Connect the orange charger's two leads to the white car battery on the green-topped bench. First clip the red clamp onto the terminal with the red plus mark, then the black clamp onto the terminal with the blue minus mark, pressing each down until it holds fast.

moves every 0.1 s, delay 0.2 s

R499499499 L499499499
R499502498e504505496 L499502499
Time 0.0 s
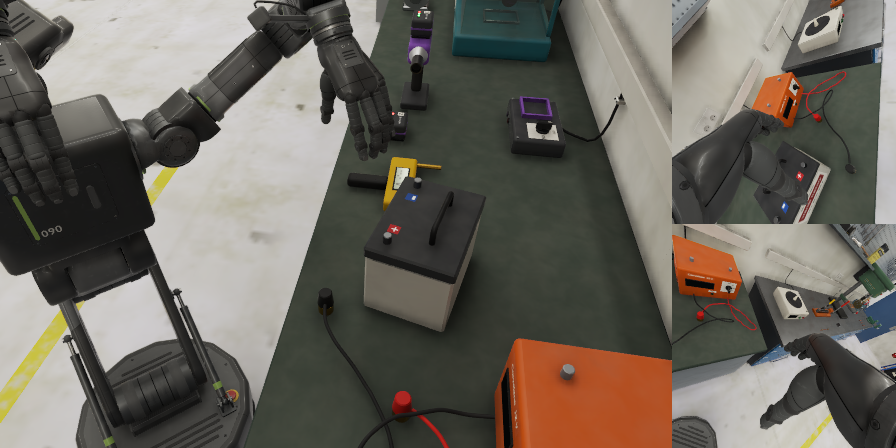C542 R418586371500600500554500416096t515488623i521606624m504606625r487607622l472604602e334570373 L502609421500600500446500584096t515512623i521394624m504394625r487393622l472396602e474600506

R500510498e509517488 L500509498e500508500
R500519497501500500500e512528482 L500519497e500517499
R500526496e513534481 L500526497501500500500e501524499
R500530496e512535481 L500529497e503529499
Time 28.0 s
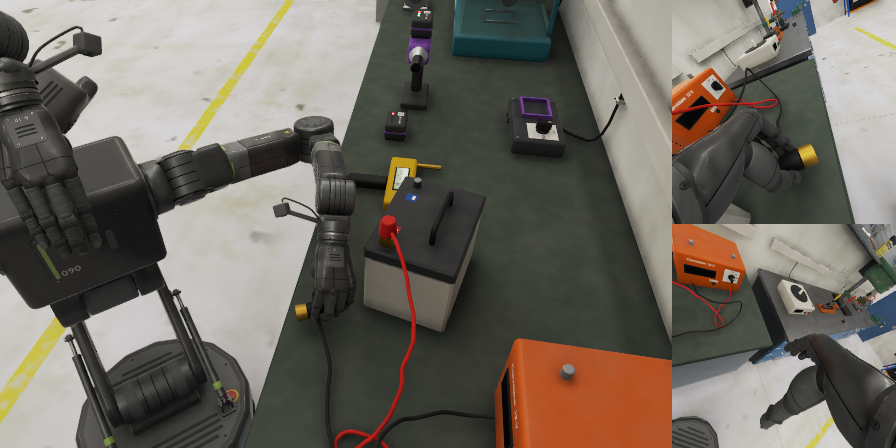C542 R418606371500600500554500416096t515488623i521606624m504606625r487607622l472604602e344599360 L489697403481596479482517597025t514487625i522446627m504447626r488452622l472450609e483671512

Lt503466492i495518492m500512495
Lt505465492i492515494
hold
hold
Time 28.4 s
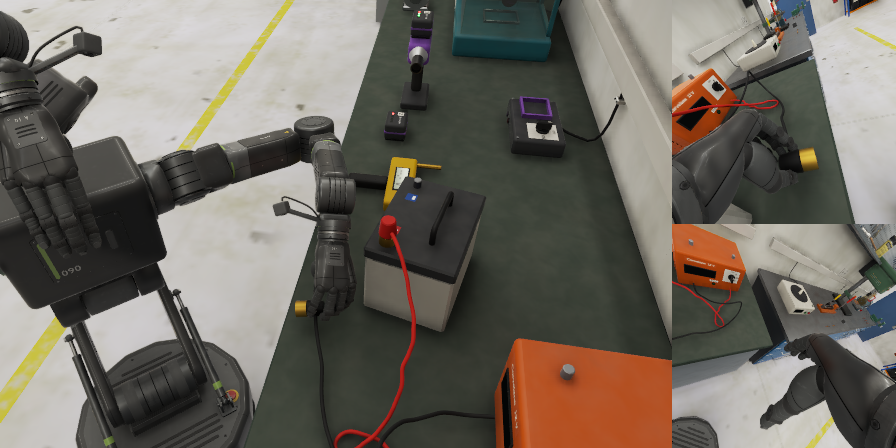C542 R418606371500600500554500416096t515488623i521606624m504606625r487607622l472604602e344599360 L489696403481596479482517597023t510487625i528450625m504447627r488453622l472451609e483671512

hold
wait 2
L499495502500500498500
L500489504500500496500
L501480507500500492500
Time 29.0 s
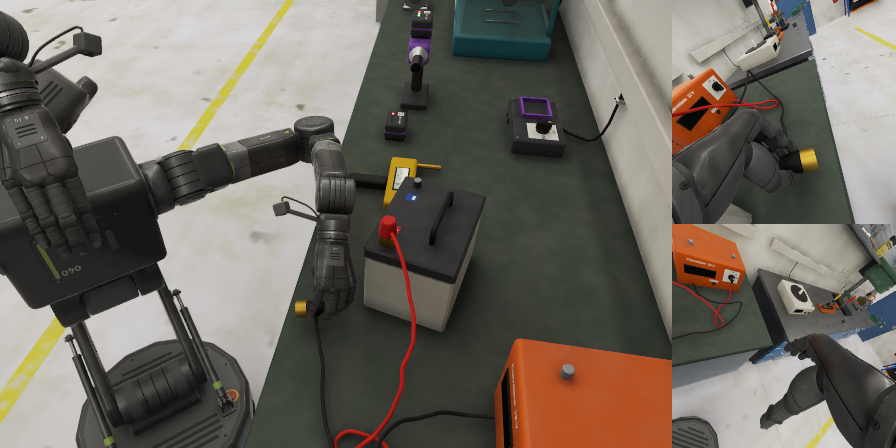C542 R418606371500600500554500416096t515488623i521606624m504606625r487607622l472604602e344599360 L489696403481596479482517597023t510487625i527451625m502448627r488453622l472451609e483671512

L501472510500500488500
L502466512500500485500
L502463514500500484500
L503462515500500483500
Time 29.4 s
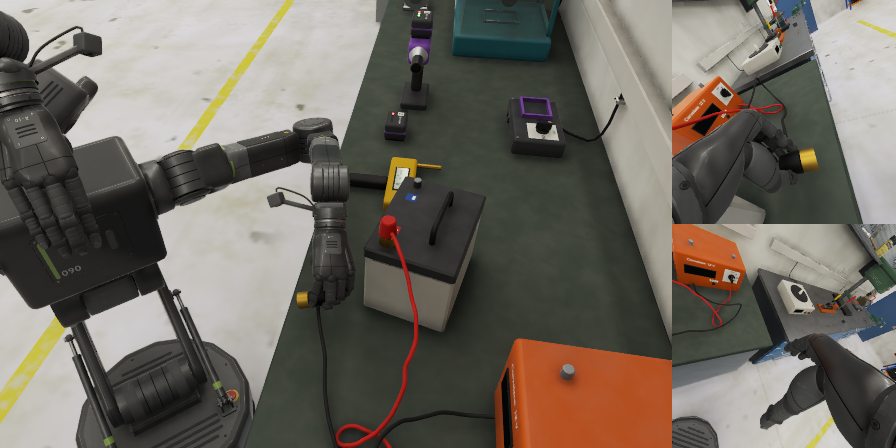C542 R418606371500600500554500416096t515488623i521606624m504606625r487607622l472604602e344599360 L490690406491597479484519597023t510487625i527451625m502448627r488453622l472451609e483672512

L504463516500500483500
L506465518500500483500
L507468521500500482500i493512495e497500504
L510471525500500482500e495505506
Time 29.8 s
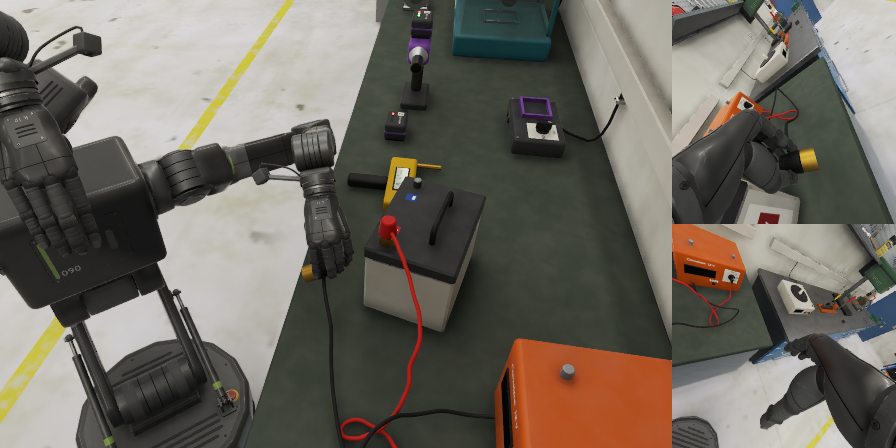C542 R418606371500600500554500416096t515488623i521606624m504606625r487607622l472604602e344599360 L493673413517596479489523597023t510487625i527451625m502447627r488453622l472451609e483673512

L512474529500500483500
L514475531500499483500
L514476531500499483500t507461491i494516493m503513494
L514476531500500483500
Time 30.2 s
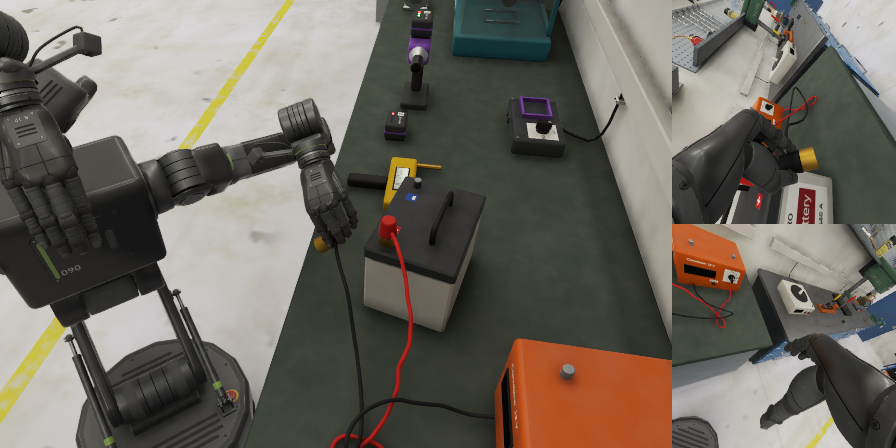C542 R418606371500600500554500416096t515488623i521606624m504606625r487607622l472604602e344599360 L497663422537591479494524597023t510487625i525450626m502447627r488453622l472451609e481675514

L514477531500500483500
L515478530500499483500
L517479529500499482500
L521482527500500482500
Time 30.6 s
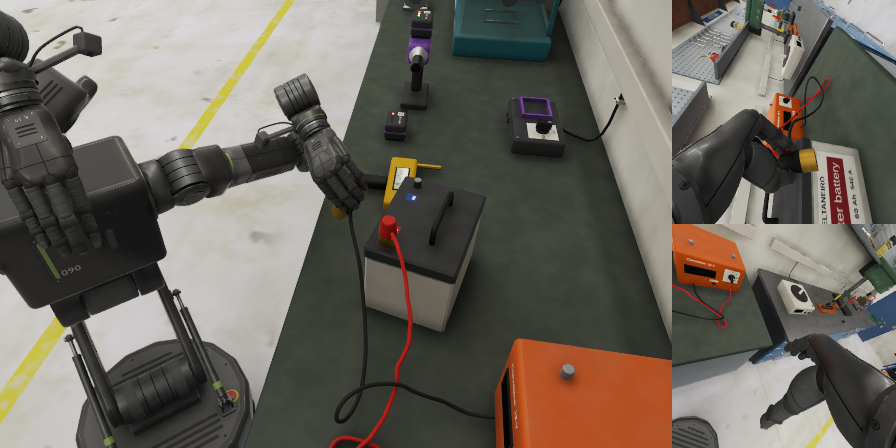C542 R418606371500600500554500416096t515488623i521606624m504606625r487607622l472604602e344599360 L504654435557579480500525597023t509486625i527450626m505446628r488453622l472451609e479680515

L525485525500500483500e491514505
L530488522500499483500
L533491520500499483500
L536495518500499482500
